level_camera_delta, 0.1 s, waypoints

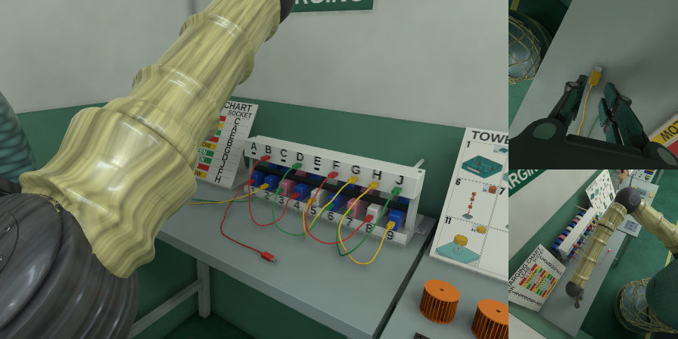R -289 392 926, 1 100 0, 31 0 95, 31. Base. Camera 435, 1 34 94, 100 -2 0

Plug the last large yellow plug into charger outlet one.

R501504500501500501500 B500500501
